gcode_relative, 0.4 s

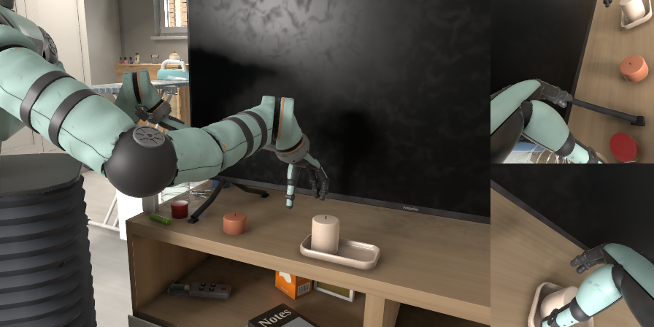R 638 -184 107, 1 -1 -100, 92 39 1, 76, tips 13 -4 105, 18 85 106, 3 83 105. L 431 68 143, 0 0 -100, -100 0 0, 81, tips 13 10 103, 18 -89 104, 3 -89 105. Camera 284 -906 390, 29 92 -25, 95 -30 0

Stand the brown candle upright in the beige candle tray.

T1 G91 G1 X-65.6 Y69.2 Z0.5 A0.0 B0.0 C0.0 S79.9
T1 M100 (middle) 0.0 -1.4 0.1
T2 G91 G1 X0.0 Y-0.1 Z0.0
